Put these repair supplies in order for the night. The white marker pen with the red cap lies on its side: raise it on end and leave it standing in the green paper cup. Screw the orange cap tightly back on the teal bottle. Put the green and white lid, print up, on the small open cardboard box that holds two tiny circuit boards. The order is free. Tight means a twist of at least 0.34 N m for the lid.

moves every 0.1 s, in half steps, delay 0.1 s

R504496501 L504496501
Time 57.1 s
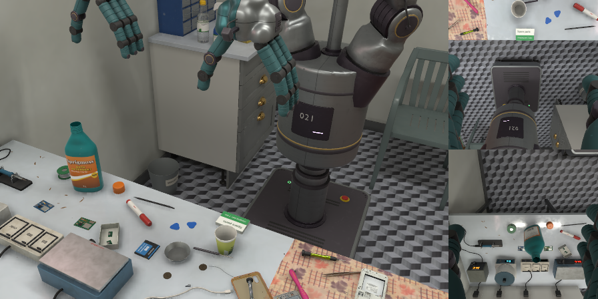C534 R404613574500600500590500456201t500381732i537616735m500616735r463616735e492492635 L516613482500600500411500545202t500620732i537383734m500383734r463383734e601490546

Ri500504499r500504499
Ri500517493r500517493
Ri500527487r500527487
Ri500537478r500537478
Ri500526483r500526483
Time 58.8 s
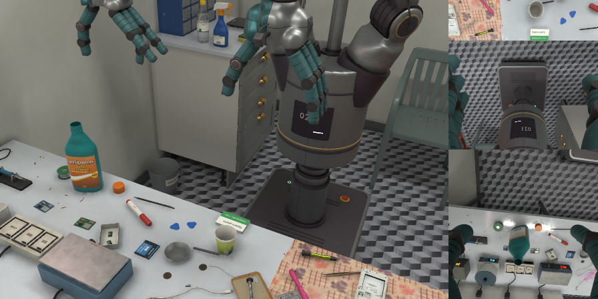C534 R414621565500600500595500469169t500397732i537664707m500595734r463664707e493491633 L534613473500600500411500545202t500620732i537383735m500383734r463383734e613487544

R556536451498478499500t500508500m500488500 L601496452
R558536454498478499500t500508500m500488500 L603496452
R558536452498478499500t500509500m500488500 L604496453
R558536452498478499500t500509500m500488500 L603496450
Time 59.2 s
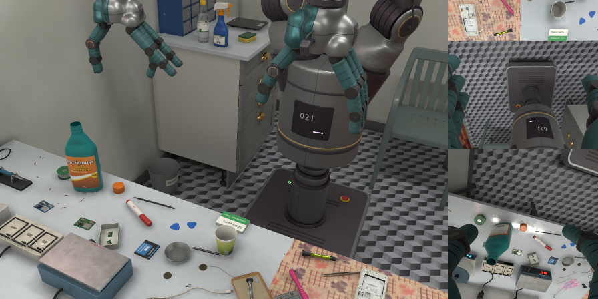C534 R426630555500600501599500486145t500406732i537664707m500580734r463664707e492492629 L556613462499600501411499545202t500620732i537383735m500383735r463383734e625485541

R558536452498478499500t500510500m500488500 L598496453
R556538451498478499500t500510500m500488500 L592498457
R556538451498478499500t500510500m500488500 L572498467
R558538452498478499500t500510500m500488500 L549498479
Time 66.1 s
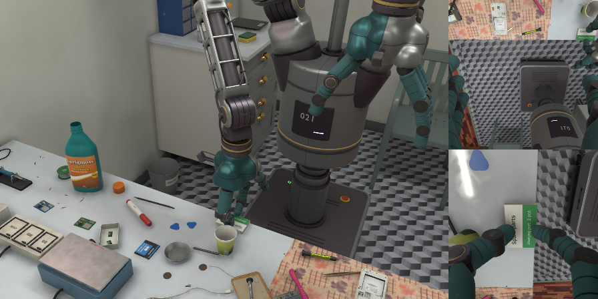C534 R512712477500600500545500589027t500471731i537653715m500527734r463653715e489542549 L583612449500600500411500545202t500620732i537383734m500383734r463383734e637485539

Ri500489507r500489507
Ri500489507r500489507
Ri500489506r500489506
R501496503i500489506r500489506
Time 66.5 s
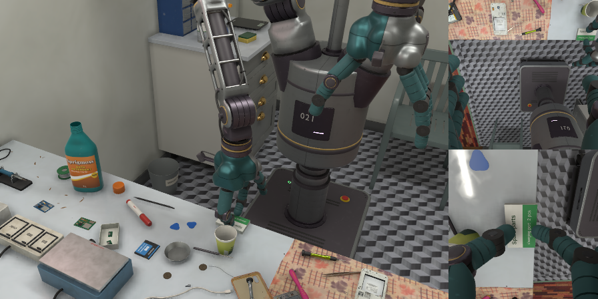C534 R512712477500600500545500589027t500471731i537640724m500527734r463640724e489542549 L583612449500600500411500545202t500620732i537383734m500383734r463383734e637485539

R499492502i500489506r500489506
R494478500500502500500i500490505r500490505
R484462499500506500500
R459454497500512500500
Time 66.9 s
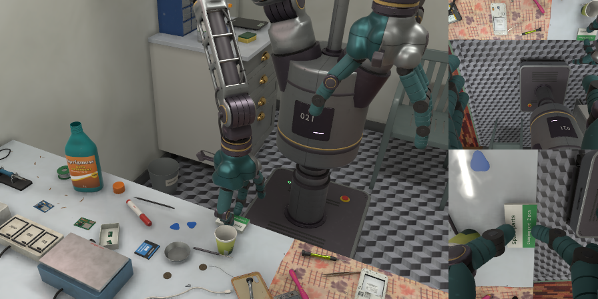C534 R511709477500600500546500589027t500471731i537627731m500526734r463627731e488540551 L583612449500600501411500545202t500620732i537383734m500383734r463383734e637485539

R432456496500518500500
R408464490501524498500
R394474488501528498500
R388478481500532500500
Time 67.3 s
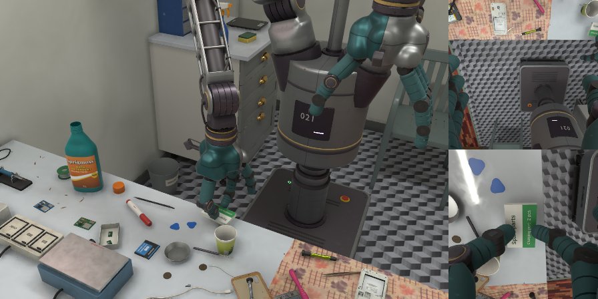C534 R496701475500600500558500581027t500471732i537625732m500526734r463625732e482539557 L583612449500600500411500545202t500620732i537383734m500383734r463383734e637485539

R389478478500534500500
R390478476499534502500
R391478474499532504500
R394480471499532504500
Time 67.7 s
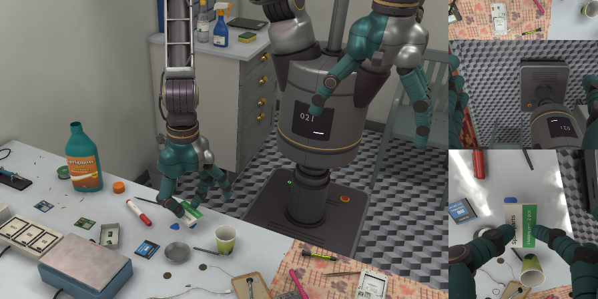C534 R475697470501600501575498566027t500471732i537625732m500526734r463625732e477542559 L583612449500600500411500545202t500620732i537383734m500383734r463383734e637485539

R392480470499534504500
R392478470499534504500
R393478473497534503500
R396480471496534505500
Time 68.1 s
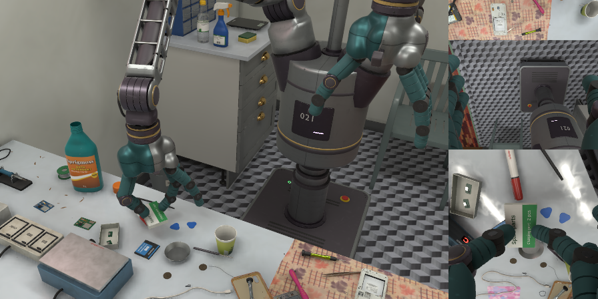C534 R452693464502600501589498546027t500471732i537625732m500526734r463625732e474551558 L583612449500600500411500545202t500620732i537383734m500383734r463383734e637485539

R396482471498534506500
R412488474498528506500
R429500480498522506500
R456508487498514506500
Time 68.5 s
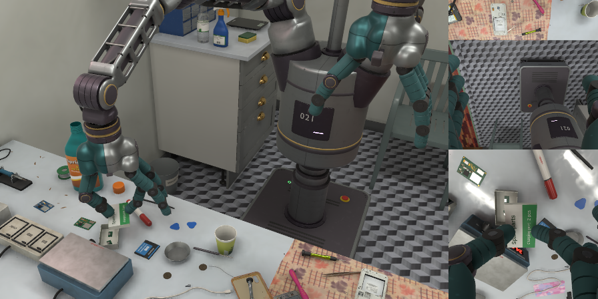C534 R428690457503600501598497521027t500471732i537625732m500526734r463625732e473568552 L583612449500600500411500545202t500620732i537383734m500383734r463383734e638485539

R481510494498508506500
R497506497
R502500501
hold
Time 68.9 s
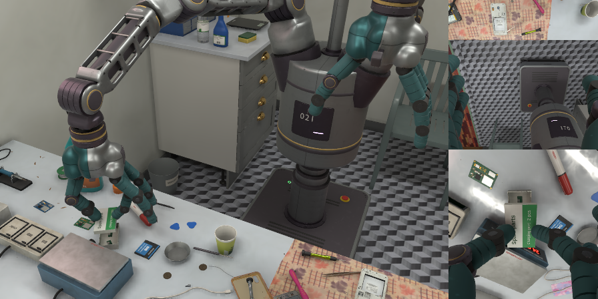C534 R424692456501600500599499515027t500471732i537625732m500526734r463625732e473572551 L583612449500600500411500545202t500620732i537383734m500383734r463383734e637485539

hold
hold
hold
R504496501
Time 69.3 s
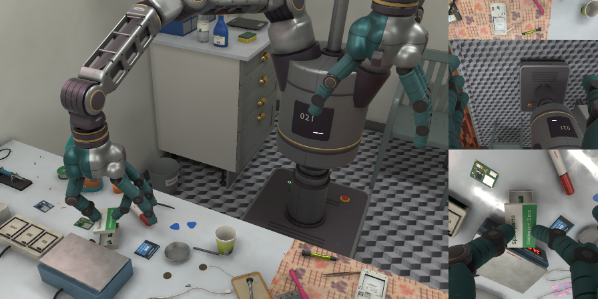C534 R424692456500600500599500516027t500471732i537625732m500526734r463625732e473571551 L583612449500600500411500545202t500620732i537383734m500383734r463383734e637485539

hold
R504496501
hold
hold
R506508508496500505500
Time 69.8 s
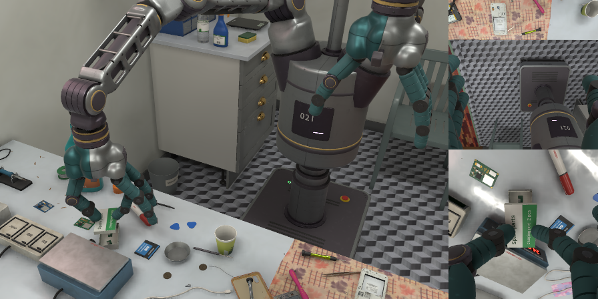C534 R424692456500600500599500516027t500471732i537625732m500526734r463625732e473571551 L583612449500600500411500545202t500620732i537383734m500383734r463383734e637485539

R507522517492500510500
R508534526489498513500
R508540528487498515500
R506540521
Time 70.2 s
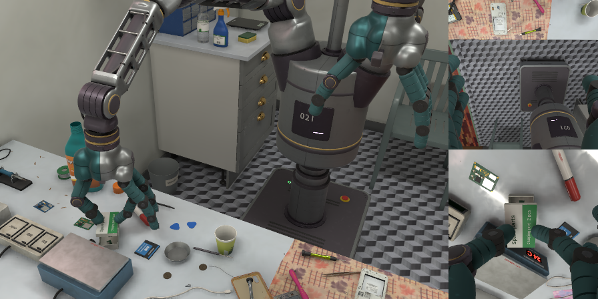C534 R425700459491599493598510516027t500471732i537625732m500526734r463625732e471560556 L583612449500600501411500545202t500620732i537383734m500383734r463383734e637485539

R503532509
R501520503
R502512501500500500500
R500502500
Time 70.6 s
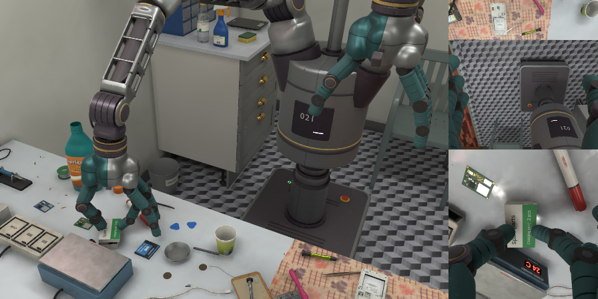C534 R425706460490599492598511516027t500471732i537625732m500526734r463625732e471561557 L583612449500600501411500545202t500620732i537383734m500383734r463383734e637485539

R501496498
R497496497
R497498495
R497500495501500498500
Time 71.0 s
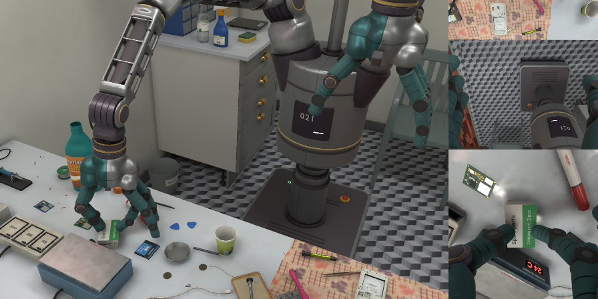C534 R424706459490599492598511516027t500471732i537625732m500526734r463625732e471562556 L583612449500600500411500545202t500620732i537383734m500383734r463383734e637485539

R499500497503500497500
R497500497504500495500
R499502497504500495500
R500504500506500496500
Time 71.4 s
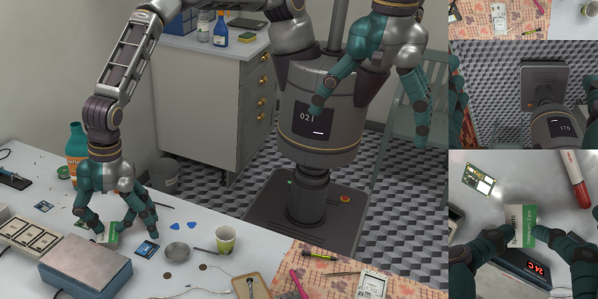C534 R423707458493600494598508516027t500471732i537625732m500526734r463625732e471567555 L583612449500600500411500545202t500620732i537383734m500383734r463383734e637485539

R503502503506500494500
R506500506507500492500
R506498508506500494500
hold
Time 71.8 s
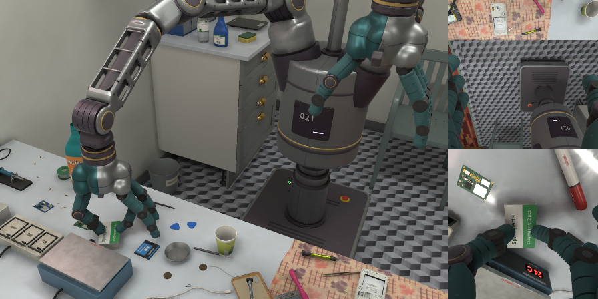C534 R424708459499600500599501517027t500471732i537625732m500526734r463625732e471576552 L583612449500600500411500545202t500620732i537383734m500383734r463383734e637485539

hold
R501496503500500500500
hold
hold
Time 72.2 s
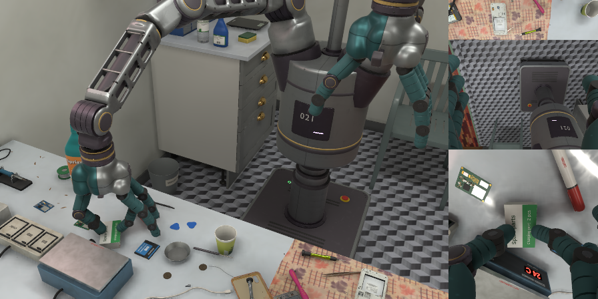C534 R424708460500600500599500517027t500471732i537625732m500526734r463625732e471576552 L583612449500600500411500545202t500620732i537383734m500383734r463383734e637485539

hold
R504500501
R504504501
R501508503
R501506503
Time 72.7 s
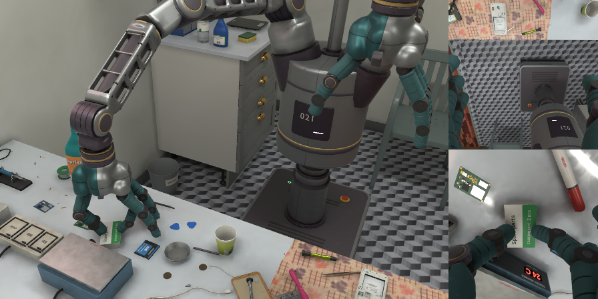C534 R424709459500600500599500517027t500471732i537625732m500526734r463625732e471577551 L583612449500600500411500545202t500620732i537383734m500383734r463383734e637485539

R501506503
hold
hold
R501498503
hold
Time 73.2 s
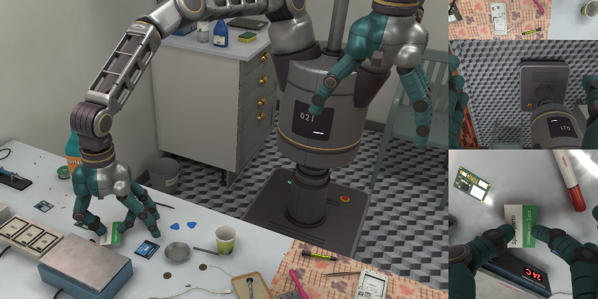C534 R424709459500600500599500517027t500471732i537625732m500526734r463625732e471578551 L583612449500600500411500545202t500620732i537383734m500383734r463383734e637485539

hold
hold
R501496503
hold
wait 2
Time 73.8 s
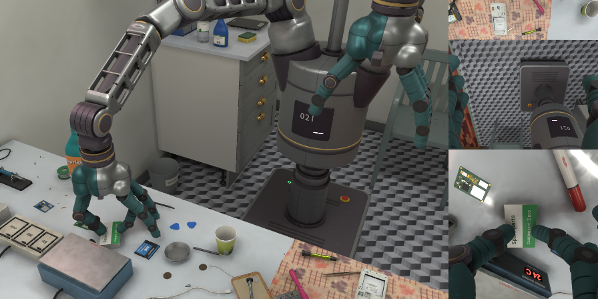C534 R424709459500600500599500517027t500471732i537625732m500526734r463625732e471577551 L583612449500600500411500545202t500620732i537383734m500383734r463383734e637485539

Rm500487496
Rt500505498i500510495m500491497r500510495
Rt500499499i500522488m500500499r500522488
Rt500494500i500529483m500506500r500529483
Rt500494501i500528480m500507501r500528480
Rt500493501i500519485r500519485
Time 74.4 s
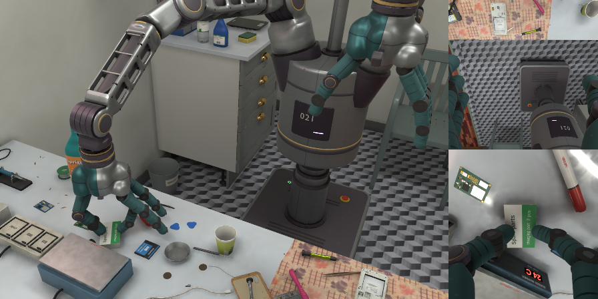C534 R424709459500600500599500517032t500468731i537650718m500529734r463650718e471577551 L583612449500600500411500545202t500620732i537383734m500383734r463383734e637485539

Rt500494501m500503501 L501498503t500497500i500503500m500503500r500503500
R504494501t500490500m500506500 L491504508497504501500t500491500i500509500m500509500r500509500
R503490503t500490500i500501499r500501499 L480514514495508503500t500488500i500512500m500512500r500512500
R503472505t500494500 L460530525490512505500t500490500i500511500m500511500r500511500
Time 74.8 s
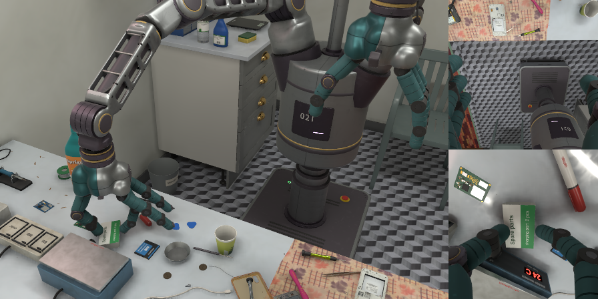C534 R424709459500600500599500517050t500458732i537664706m500536735r463664706e471577551 L581614450499600499412500547190t500611732i537392735m500392735r463392735e637484539

R501456511500498500500t500499500 L442544533487518508500t500492500i500511500m500511500r500511500
R500450525502494501500t500503500 L432554540484522511500t500494500i500511500m500511500r500511500
R499458546504492499500 L427558543483524513500t500494500i500511500m500511500r500511500
R498472569506488500500 L423558546482526515500t500493500i500511500m500511500r500511500
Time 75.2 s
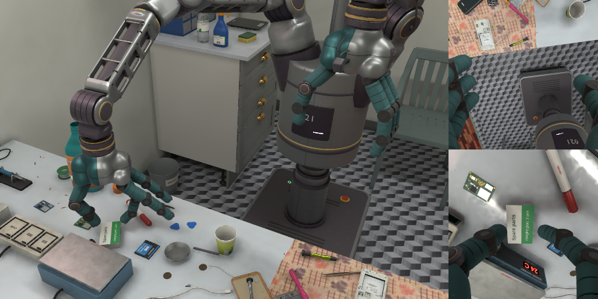C534 R424701463499600501598501520052t500457732i537664706m500538735r463664706e470570554 L569624456493599491419500559170t500603733i537405735m500405735r463405735e636484541

R494484587509484499500 L421558545482526515500t500492500i500504500m500504500r500504500
R495490597511482499500 L422560543484526518500t500491499i500504500m500504500r500504500
R495492602511482499500 L422562543485526518500t500491499
R496492600512484502500 L425562542487526519500t500497500i500504500m500504500r500504500
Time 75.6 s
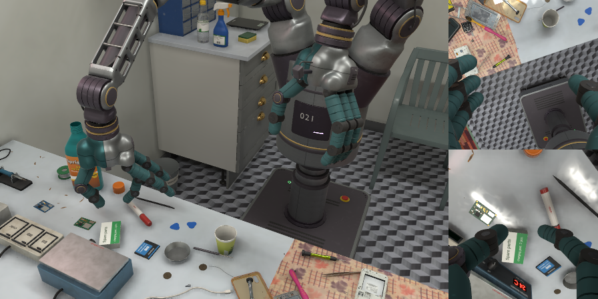C534 R422699484497600506594501533050t500459732i537664706m500538735r463664706e466554566 L549640465480596481434501575151t500592732i537413735m500413735r463413735e630484542

R496492600512484502500 L427560543487524521500t500501500i500501500m500501500r500501500
R497492596512482502500 L427560543489524521500t500501500
R494498593512484502500 L427560543489526521500t500489500i500505500m500505500r500505500
R493510576511488499500 L425562540490526522500t500497500i500499500m500499500r500499500
